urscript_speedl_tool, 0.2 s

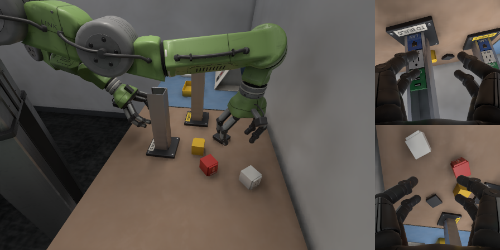R 146 343 404, -5 100 8, -99 -4 -14, 64, tips 18 -40 147, 18 40 147, -18 40 146, -18 -40 146. L -146 377 569, 72 69 -12, 31 -17 93, 64, tips 18 40 147, 18 -40 147, -18 -40 147, -18 40 147. Base. Camera 492, 0 60 80, 100 1 0

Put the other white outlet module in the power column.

speedl(in_tool([0.179, -0.092, 0.143, -0.07, -0.12, -1.28]), a=5) # right
rq_move(126) # right
set_thumb([0.000, 0.000, 0.000]) # right
set_index([0.000, 0.000, 0.000]) # right
set_middle([0.000, 0.000, 0.000]) # right
set_ring([0.000, 0.000, 0.000]) # right
speedl(in_tool([0.000, 0.000, 0.000, 0.00, 0.00, 0.00]), a=5) # left
rq_move(124) # left
set_thumb([0.000, 0.000, 0.000]) # left
set_index([0.000, 0.000, 0.000]) # left
set_middle([0.000, 0.000, 0.000]) # left
set_ring([0.000, 0.000, 0.000]) # left
set_base([0.000, 0.000, 0.00])
